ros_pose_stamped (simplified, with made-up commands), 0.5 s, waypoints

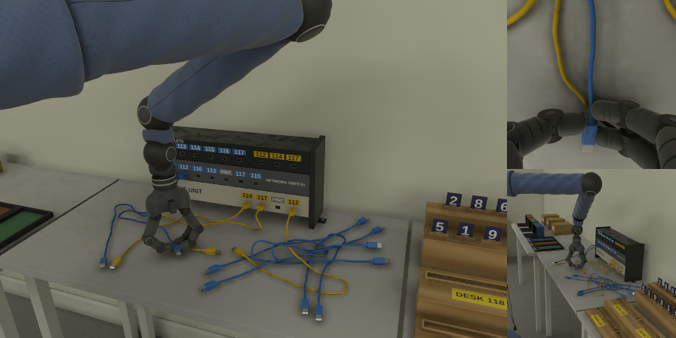R 621 -190 10, -4 -6 -100, 68 -73 2, 5, tips 0 -16 157, 15 9 159, -15 14 159. Base. Camera -197 -680 624, 87 29 -39, 30 -95 -4
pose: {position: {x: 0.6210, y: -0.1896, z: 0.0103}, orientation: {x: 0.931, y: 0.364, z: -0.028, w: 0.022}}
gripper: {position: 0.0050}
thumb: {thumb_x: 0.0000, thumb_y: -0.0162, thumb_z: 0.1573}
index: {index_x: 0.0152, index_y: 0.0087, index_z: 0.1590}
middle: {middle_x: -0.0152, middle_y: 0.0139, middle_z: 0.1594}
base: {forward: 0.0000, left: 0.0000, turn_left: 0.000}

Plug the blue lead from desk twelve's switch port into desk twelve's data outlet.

pose: {position: {x: 0.6323, y: -0.1839, z: 0.0469}, orientation: {x: 0.931, y: 0.364, z: -0.029, w: 0.022}}
gripper: {position: 0.0000}
thumb: {thumb_x: 0.0000, thumb_y: -0.0022, thumb_z: 0.1493}
index: {index_x: 0.0152, index_y: -0.0033, index_z: 0.1530}
middle: {middle_x: -0.0152, middle_y: 0.0009, middle_z: 0.1534}
base: {forward: 0.0005, left: -0.0001, turn_left: 0.001}
